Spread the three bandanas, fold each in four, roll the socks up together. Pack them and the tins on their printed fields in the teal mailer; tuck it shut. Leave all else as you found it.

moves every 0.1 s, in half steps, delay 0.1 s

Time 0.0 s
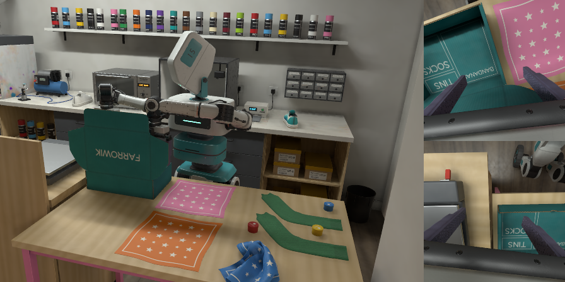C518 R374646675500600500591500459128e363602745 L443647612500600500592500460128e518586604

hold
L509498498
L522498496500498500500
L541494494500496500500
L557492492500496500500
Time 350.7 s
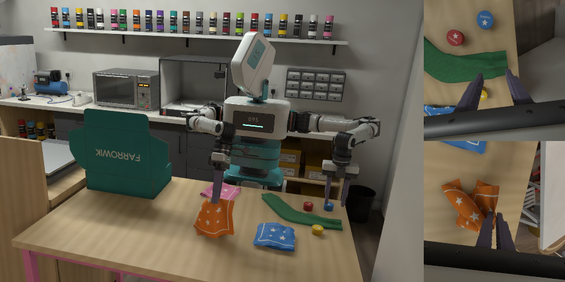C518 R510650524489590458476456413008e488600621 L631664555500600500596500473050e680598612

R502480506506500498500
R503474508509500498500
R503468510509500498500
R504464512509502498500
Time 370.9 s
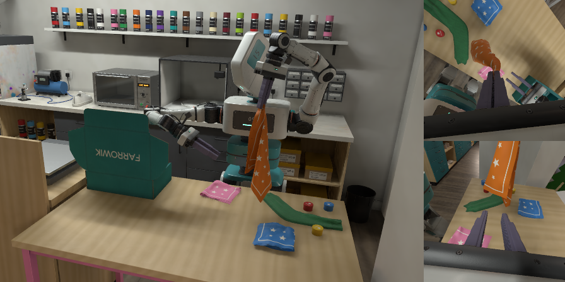C518 R514633597585547476473500404031e430611682 L554575586480598494417480448002e625540626

L500500500
hold
hold
hold
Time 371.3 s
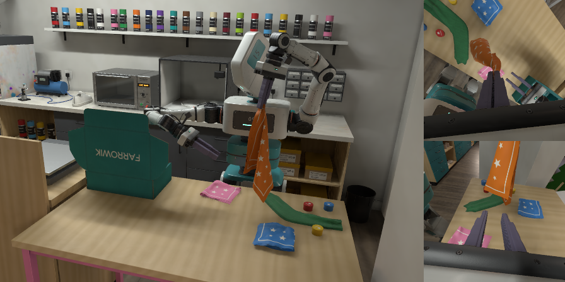C518 R514633597585547476473500404031e430611682 L554575586480598494417480447002e625540626

hold
hold
R502500499 L500500500500504500500
R503500500 L500500500497510500500
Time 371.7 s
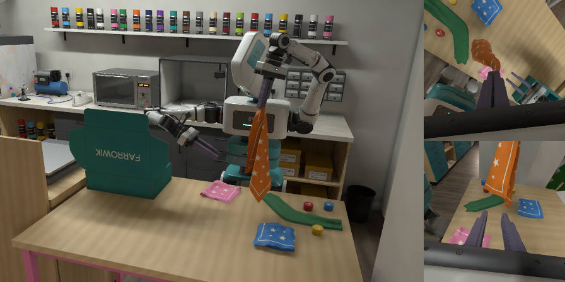C518 R514633597585547476473500404031e430611682 L554575586480598494417480448002e625540626

R506500501 L500500497497518500500
R507502502500500497500 L500500497496524498500
R507502502 L499500496494530499500
R508502504 L498500497493532498500
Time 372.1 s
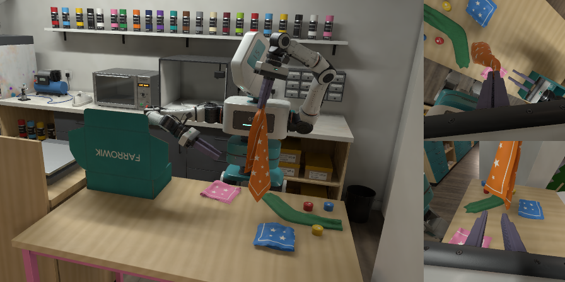C518 R515633597585546476473500404031e430612682 L554575585480598495410479462002e625541625

R510502503 L500500497493534498500
R510504503499500498500 L499500498493534498500
R510502503 L500500497492534499500
R508502504500500497500 L500500497492536499500
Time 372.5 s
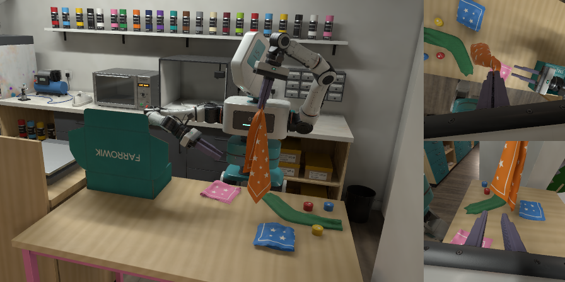C518 R517633598586545476473500404031e430612682 L553575585480598495403479487002e625542622

R510502503 L499500498493536498500
R508502501499500498500 L498500497493536498500
R508502501 L498500497493536498500
R508502504499500498500 L500500497493534498500e498502497
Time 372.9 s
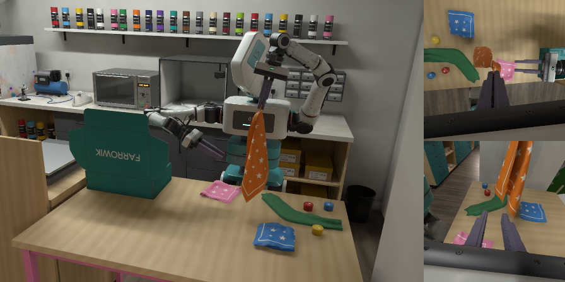C518 R519634598586544476473500404031e430612682 L553575584480598495403481515002e625544620

R510502503 L500500497493534498500
R510502503500500497500 L498500497492534499500
R510502503 L498500497492534499500
R508502504 L500500497493534498500
